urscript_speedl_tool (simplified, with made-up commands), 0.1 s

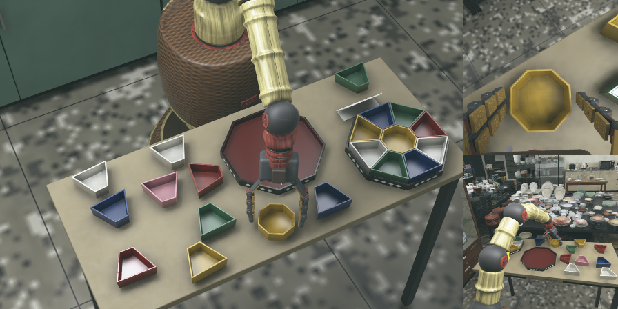R 99 1609 1056, -2 92 -39, -100 0 5, 109. Camera 2439, -1 79 62, 100 1 0

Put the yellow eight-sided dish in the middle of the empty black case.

speedl(in_tool([0.000, 0.000, 0.000, 0.00, 0.00, 0.00]), a=5)
rq_move(103)
